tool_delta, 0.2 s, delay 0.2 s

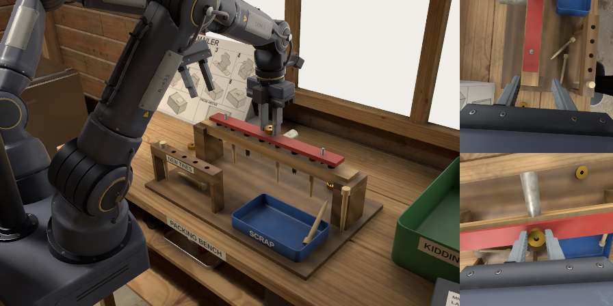R 80 473 976, 1 100 0, 69 0 -72, 29. L -90 423 1118, 31 91 -29, -69 0 -72, 52. Base. Camera 1492, -2 48 88, 100 4 0

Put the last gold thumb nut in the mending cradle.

R499500500501499389488 L500500500 B500500500
